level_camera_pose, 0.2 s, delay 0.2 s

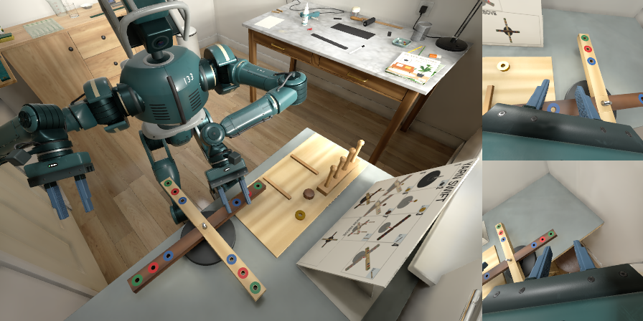R -393 462 258, 22 72 -66, -95 1 -31, 43. L -37 597 339, 31 69 -65, -90 0 -43, 51. Base. Camera 716, -4 77 64, 100 5 0
R402615315522572434405501469043 L491649335531569435410500457051 B500500500

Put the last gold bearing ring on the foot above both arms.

L514653337519567428403500474051
